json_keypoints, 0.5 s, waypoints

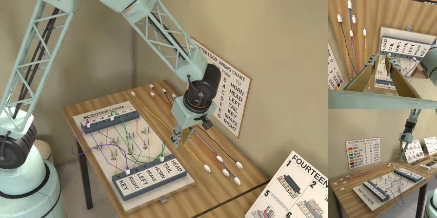R 349 -495 184, 22 25 -94, -80 60 -3, 24. Camera -566 -784 1029, 75 30 -59, 39 -92 4
{"arm": {"points": [323.3, -525.2, 297.1, 367.0, -508.1, 184.5, 331.7, -481.9, 183.4]}}

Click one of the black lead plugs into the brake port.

{"arm": {"points": [472.1, -612.8, 278.9, 476.3, -652.3, 163.6, 440.0, -627.8, 162.2]}}
